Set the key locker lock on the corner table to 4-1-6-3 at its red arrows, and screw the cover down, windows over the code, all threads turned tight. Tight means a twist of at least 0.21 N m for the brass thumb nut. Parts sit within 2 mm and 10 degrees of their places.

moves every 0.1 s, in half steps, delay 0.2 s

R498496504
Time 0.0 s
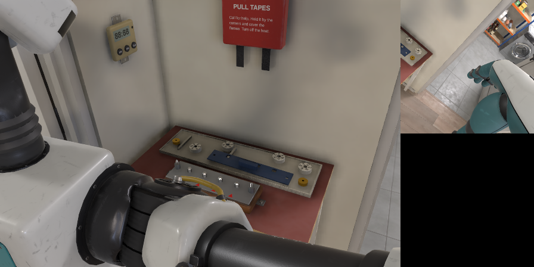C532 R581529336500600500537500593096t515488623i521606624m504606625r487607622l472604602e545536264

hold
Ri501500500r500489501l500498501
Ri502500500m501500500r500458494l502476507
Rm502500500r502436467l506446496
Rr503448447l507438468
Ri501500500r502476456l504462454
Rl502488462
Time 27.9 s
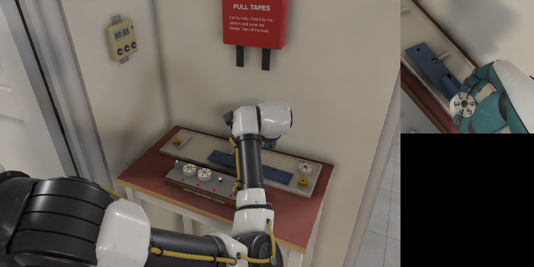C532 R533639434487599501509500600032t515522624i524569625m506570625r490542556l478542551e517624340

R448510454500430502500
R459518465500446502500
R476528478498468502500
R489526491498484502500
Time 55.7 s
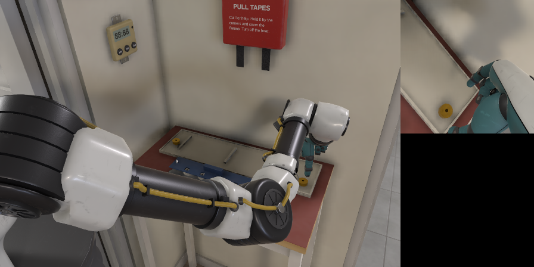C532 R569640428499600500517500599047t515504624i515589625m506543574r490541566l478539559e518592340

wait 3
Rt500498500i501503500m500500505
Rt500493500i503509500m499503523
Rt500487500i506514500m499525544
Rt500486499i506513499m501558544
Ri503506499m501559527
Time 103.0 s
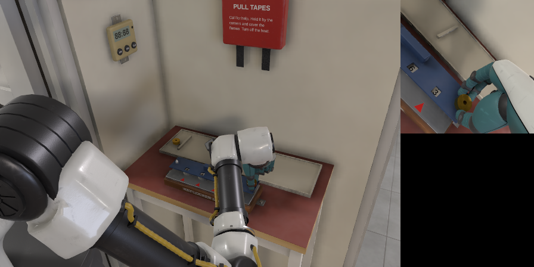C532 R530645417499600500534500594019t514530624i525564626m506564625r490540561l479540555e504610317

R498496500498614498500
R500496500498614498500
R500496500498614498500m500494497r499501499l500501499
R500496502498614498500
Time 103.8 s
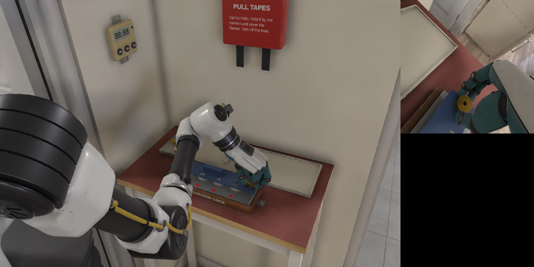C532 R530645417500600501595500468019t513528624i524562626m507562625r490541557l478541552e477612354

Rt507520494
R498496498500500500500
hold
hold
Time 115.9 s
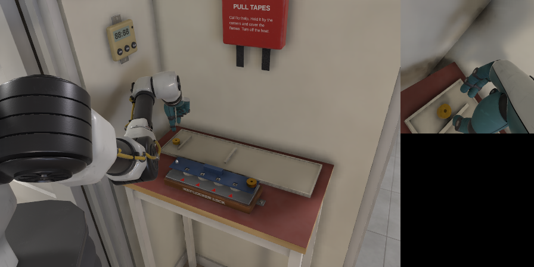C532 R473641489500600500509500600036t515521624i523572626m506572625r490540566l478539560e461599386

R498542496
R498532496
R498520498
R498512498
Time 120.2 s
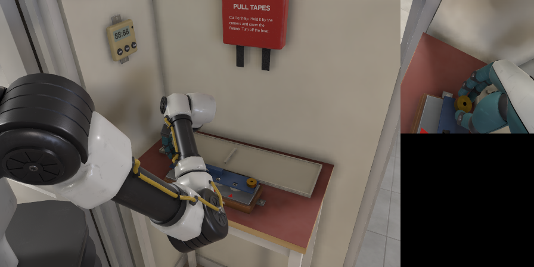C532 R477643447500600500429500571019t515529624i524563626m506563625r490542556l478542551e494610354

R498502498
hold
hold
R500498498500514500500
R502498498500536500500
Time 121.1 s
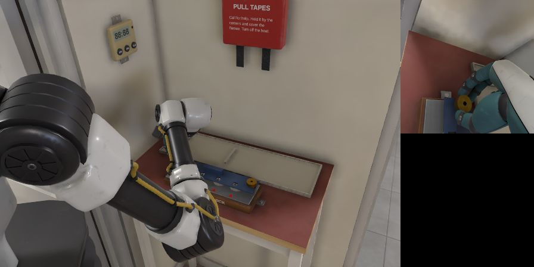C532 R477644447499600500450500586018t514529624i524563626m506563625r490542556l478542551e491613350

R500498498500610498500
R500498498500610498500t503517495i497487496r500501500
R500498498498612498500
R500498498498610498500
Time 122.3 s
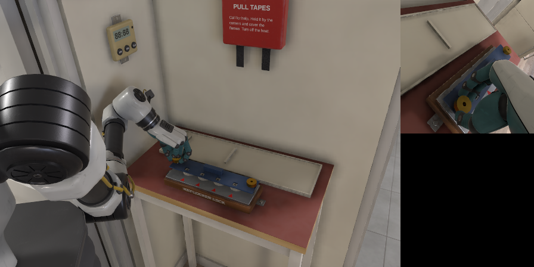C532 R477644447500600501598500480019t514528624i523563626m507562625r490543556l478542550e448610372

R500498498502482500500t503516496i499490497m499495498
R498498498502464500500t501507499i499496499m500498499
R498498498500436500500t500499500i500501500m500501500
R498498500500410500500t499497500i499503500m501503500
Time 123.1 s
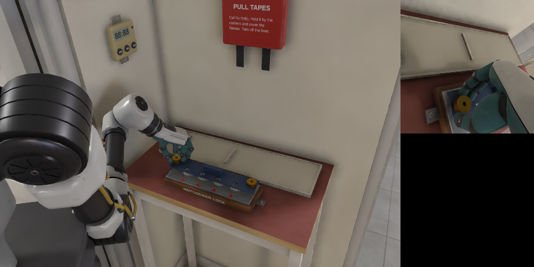C532 R477644447499600499592501539025t515525625i523566626m507565625r490543556l478542550e450617360

R498496498502396500500t500501500r500500504l501499503
R498496500502396500500i500499500r500500503
R498496500502396502500t500501500r500500502l500500502
R498496498500396502500r500500502
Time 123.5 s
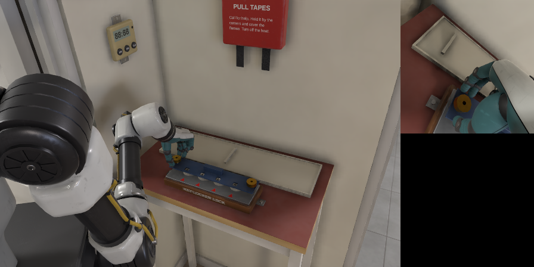C532 R477644447500600499540500592038t515520624i523573626m506573625r490540562l478540556e464621349

R498496498500398502500r500500502
R496496500500396502500r500500502l500500502
R498496500500396502500
R498494500500398502500l501500501
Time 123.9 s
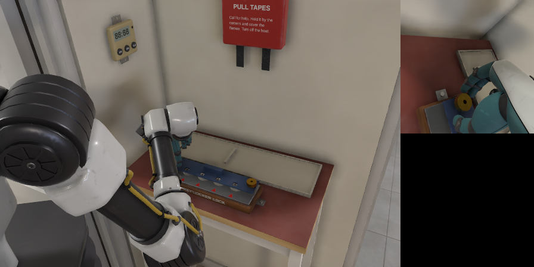C532 R477644447501600500466501594036t515521624i523572625m506573625r490540564l478540558e486616348

R498494500500398502500
R496494500498404502500
R496494498498436502500l500499501
hold
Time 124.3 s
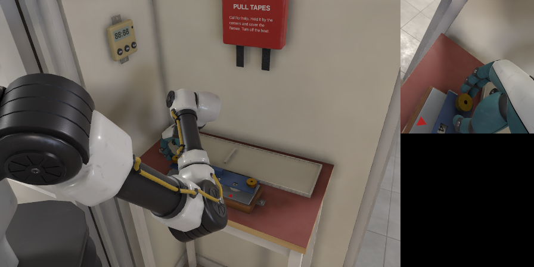C532 R477645447501600501411501545036t515521624i523572625m506573625r490540566l479540559e494608360

hold
hold
hold
R498496500500516500500t500505500i500495500m500494500
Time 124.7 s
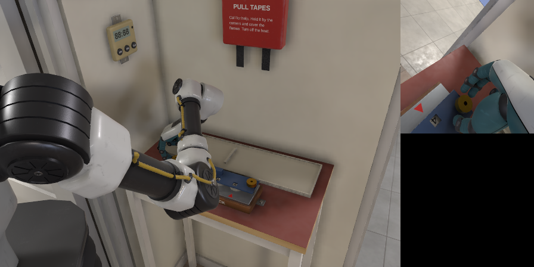C532 R477644447500600500402500518036t515521624i523572625m506573625r490540566l478539560e491605368

R498496500500536500500t500512500i500489500m500488500
R500498498500564500500i500488500m500488500
R498498496500588500500t500511500i500489500m500490500
R500498496500600500500t501502499i500499499m500499499l500500499
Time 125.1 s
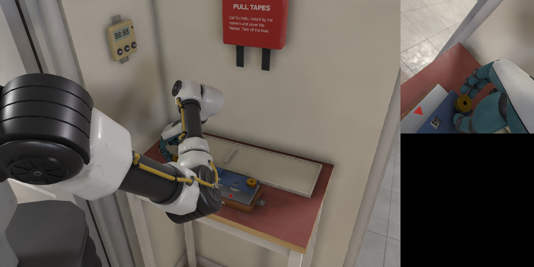C532 R477644447500600500405500530027t515526624i523568625m506567625r490540566l478539560e493606365

R500500496500604500500t502509497i499497498m500496497r500500498l501501498
R500500498502604498500t504515494i498494497m499492495r500500497l501501497
R498498498502604498500t503515495
R498496498500604498500t502516495i498490497m499490496r500500497l501500497
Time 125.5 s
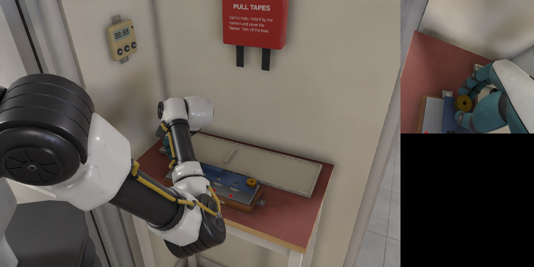C532 R477644447499600499446500584021t514529625i524565626m506565626r490540565l478539559e492613351

R498496500500604498500r500500497
R498496500500606498500m500490497l500500498
R500496500500604498500m500491497r500500497l500500498
R500496500498604498500
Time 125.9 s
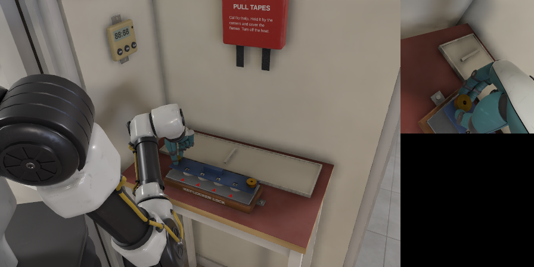C532 R477644447499600500519500598019t515529624i524564625m505564625r490540562l479539556e471621347

R500496500498606498500t501517495m500492497r500501497l500501498
R500496500498604498500
R500496498500602498500
R500496498500602498500i499493498m500493497r500501498l500501498
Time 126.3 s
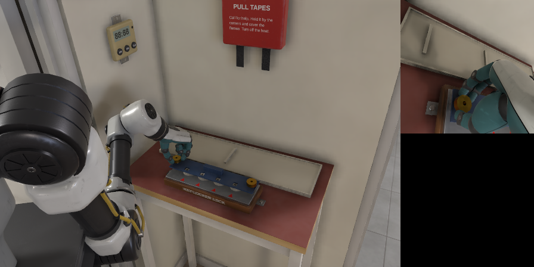C532 R477644447499600500582501558019t515528624i524563625m506563625r490540559l479540553e453619355

R500496498498598500500
R500496498498562500500
Rr499502499
R500496498500504500500
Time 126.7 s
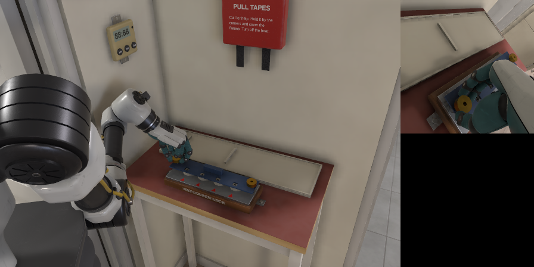C532 R477644447500600501599500487019t514528624i524563625m506563625r490542556l478541551e448611371

hold
R500496498
R500496498500496500500t503513497i499495499m500494498
R500496498500484500500t501505499i500498499m500498499
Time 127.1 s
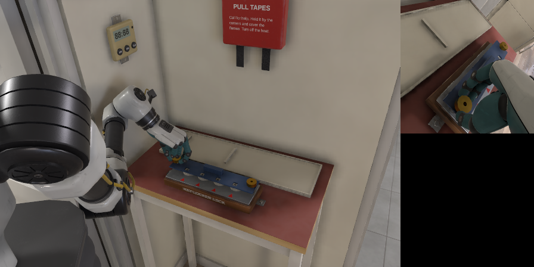C532 R477644447500600500597500477019t513528624i524563625m506563625r490543556l478541551e448609373

R500496498500464500500t500499500i500501500m500501500
R500496498500436502500t500497500i500503500m500503500
R500498498500412500500t499496500i500506500m500505500
R500498496500400500500t500494500i500508500m500508500r500498504l500499504
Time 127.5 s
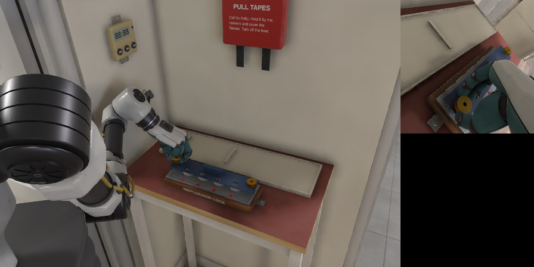C532 R477644447500600501599500489021t514527624i524563625m506564625r490543556l478541551e448611370

R498498496500396500500r500499503l500499503
R498496498500396500500t501498500r500498507l501498506
R498498498502396500500m501501500r500499504l501500503
R498498498502396500500r500500504l500500503
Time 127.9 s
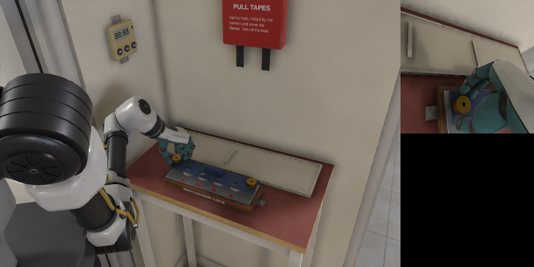C532 R477644447500600500584501554035t514521624i524571625m506571625r490542558l478540553e452619356

R496498498500396500500r500500502l500500502
R496496498500396502500r500500502
R496496498500396502500r500500502
R496496498500396502500r500500502l501500501
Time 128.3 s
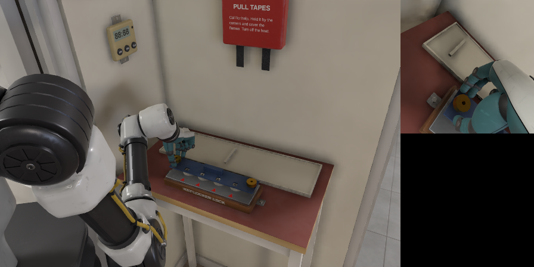C532 R478644447501600500524500597036t514521624i524572625m507572625r490541563l478540557e469621348

R496496498500396502500
R498496500500396502500r500499501l501500501
R498496500500398502500
R498496500500398504500
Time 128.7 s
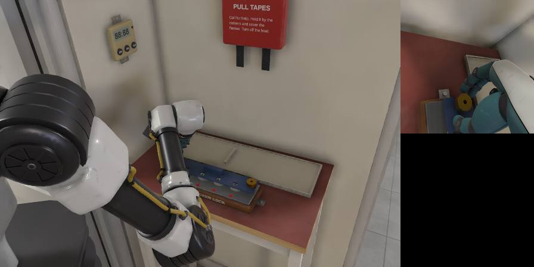C532 R477644447501600500451501587036t514521624i524572625m507572625r490541566l479539559e490614350

R496496500498404504500
R496494498500438502500
R494494498500474502500
hold
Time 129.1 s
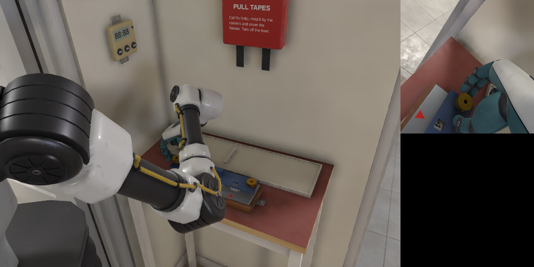C532 R478645447501600500405501532036t514521624i524572625m507572625r490540566l479539559e493606364

hold
R500496496500516500500t501507500i500495500m500494500
R500498498500536500500t501513500i500489500m500488500
R500498498498564500500i500489500m500488500
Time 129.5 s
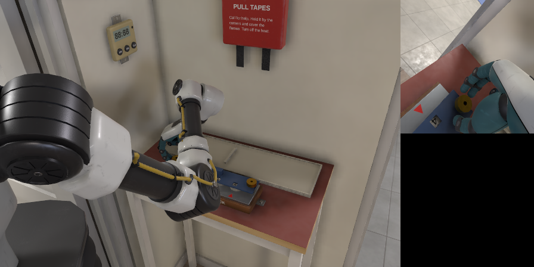C532 R477644447500600500402500521036t514521624i524572625m507572625r490540566l479539559e492605367

R498498498500588500500t500508500i500491500m500495500
R500498496500600498500t501503498i499500499m499499498r500500499
R500498496500604500500t502510496i498497498m499497497r500500497l500500498
R498498498500604500500t503516494i498494497m499493496
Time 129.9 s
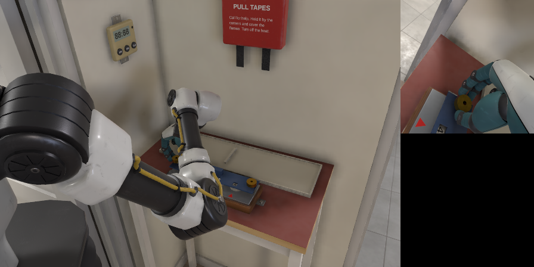C532 R477644447500600500420500560020t515529625i525565626m507564627r490540566l479539559e495609357

R498496500502602498500t503514496r500500497l501500497
R498496500502604498500t502515495i498490497m500492497r500500497
R498496500500602498500l501501498
R498496500500602498500m500493498r500500497l500500498
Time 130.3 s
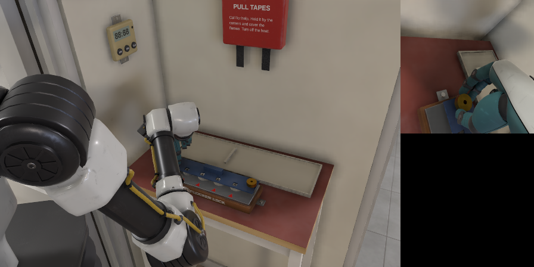C532 R477645447499600500483500599019t515531624i524566625m506564625r490540563l479539557e482618347

R500496500498604498500l500500498
R500496500498604498500m500494498r500501497l500500498
R500496500498604498500
R500494500498604498500i499492498m500495498r500501497l500501498
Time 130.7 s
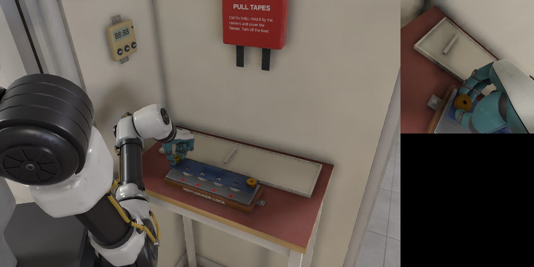C532 R477645447499600500555501583019t515530624i524565625m506563625r490540560l479540554e460621350

R500496500498602498500
R500496500500602498500
R500494500498596498500r500501499l500501499
R500494498498562498500
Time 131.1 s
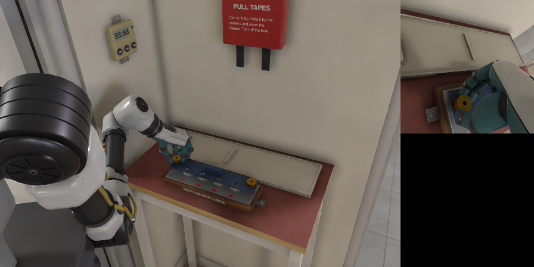C532 R477645447499600500597501523019t514529624i524564625m506562625r490541557l478541552e449616363

R502494498
Rt504517495i499494498r500502499
hold
R498496498500500500500
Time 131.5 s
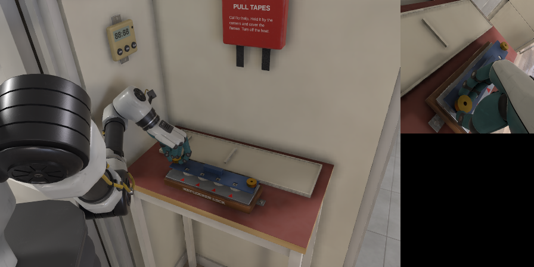C532 R477645447500600500597500477019t513529624i524564625m506563625r490542556l478542551e448609373

hold
hold
R500496498
R498496498500500500500
Rt505517495i499493498
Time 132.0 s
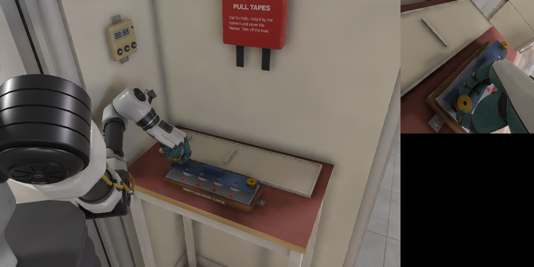C532 R477645447500600501597500477019t514529624i524564625m506563625r490543556l478542551e448609373

hold
hold
R500496498500498500500m500495498
R502496498500484500500t502508498i499496499m500498499
R502494500500466500500t500499500i500501500m500501500
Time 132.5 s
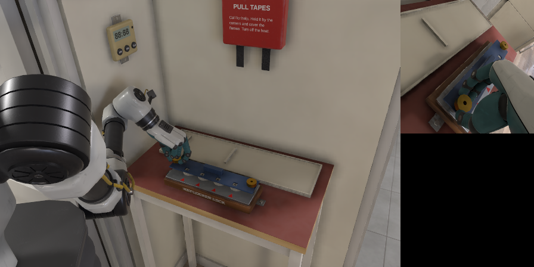C532 R477645447500600500597500477019t515530624i524564625m506563625r490543556l478542551e448609373

R502494500500436500500t499498500i500502500m500503500
R502496500500410500500t499496500i500504500m500505500
R500496496500400500500t500494500i500507500m500508500r500498502l500499502
R498496496500398500500t500494500i500505500r500499504l501498503
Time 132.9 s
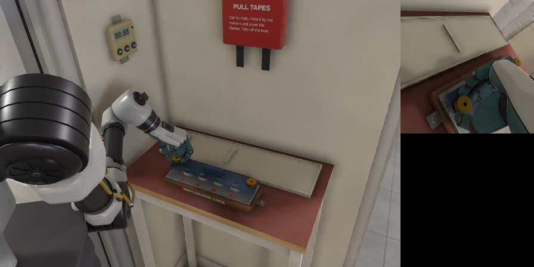C532 R477644447499600500599501511024t515526624i524566625m506565625r490543556l478542551e448613368

R498498496502398500500i500503500r500498507l501498505
R498498498502398500500t500499500l500499504
R498498498502396500500l500500502
R498496498502398500500i500501500r500500502l500500502
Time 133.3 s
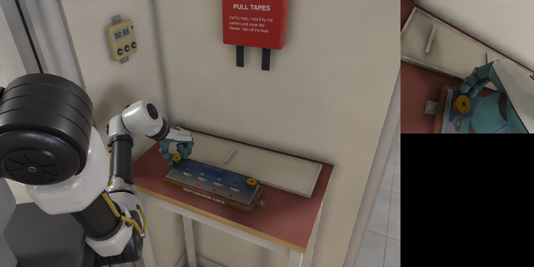C532 R477644447500600499565501576036t515520624i524571625m506572625r490541561l479540555e455620354

R496496498500396502500r500500502
R496498498500398502500
R498498498500398502500r500500502l500500502
R498498498500398502500
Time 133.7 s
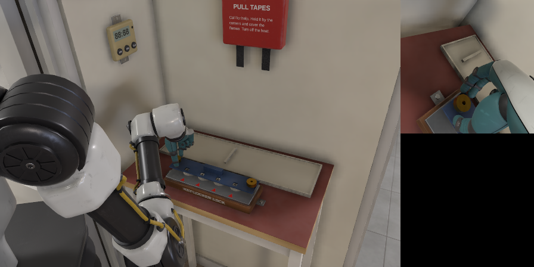C532 R477644447501600500495500600036t515521624i524572625m506572625r490541564l478539558e475620347

R498496498498398502500r500499501
R498496498498398502500l501500501
R496496500498398502500
R496496500500402502500
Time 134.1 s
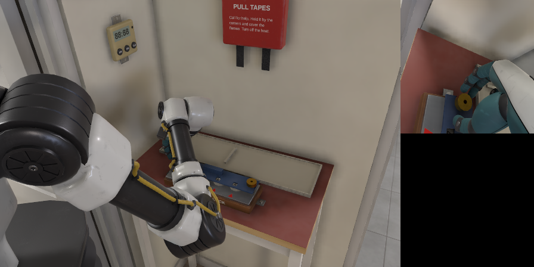C532 R477644447501600500429501570036t515521624i524572625m506572625r490541566l478539559e493612352

R496494498500438504500
hold
R500496496498496500500
hold
